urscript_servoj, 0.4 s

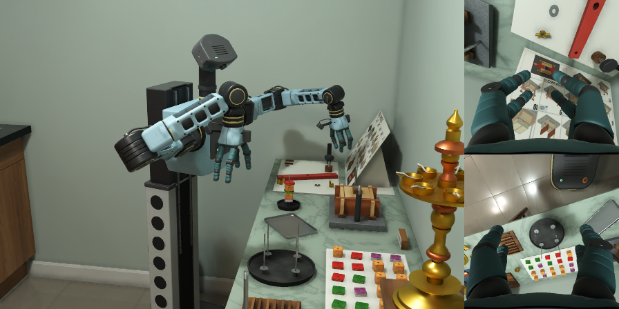R joints 133 84 -98 125 -64 116 137, 319 -327 295, 0 0 -100, 0 100 0, 112, tips 19 -66 131, 19 66 131, -19 66 131, -19 -66 131. L joints 85 90 -74 113 -99 94 152, 426 454 185, 18 17 -97, -64 76 1, 32, tips 18 24 131, 19 -24 131, -19 -23 131, -19 24 131. Torso joints 647. Base. Camera 969 -1607 776, -43 85 -29, 89 45 0
servoj([2.3283, 1.4609, -1.7037, 2.1752, -1.1184, 2.0201, 2.3853]) # right
rq_move(0) # right
set_thumb([0.019, -0.066, 0.131]) # right
set_index([0.019, 0.066, 0.131]) # right
set_middle([-0.019, 0.066, 0.131]) # right
set_ring([-0.019, -0.066, 0.131]) # right
servoj([1.4862, 1.5659, -1.2848, 1.9691, -1.7218, 1.6483, 2.6496]) # left
rq_move(183) # left
set_thumb([0.018, 0.024, 0.131]) # left
set_index([0.019, -0.024, 0.131]) # left
set_middle([-0.019, -0.023, 0.131]) # left
set_ring([-0.019, 0.024, 0.131]) # left
set_torso([0.647])
set_base([0.000, 0.000, 0.0000])

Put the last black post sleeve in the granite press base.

servoj([2.3282, 1.4588, -1.7037, 2.1741, -1.1189, 2.0203, 2.3857]) # right
servoj([1.5232, 1.7975, -1.3764, 1.8361, -1.7389, 1.5820, 2.5592]) # left
rq_move(182) # left
set_index([0.019, -0.025, 0.131]) # left
set_middle([-0.019, -0.023, 0.130]) # left
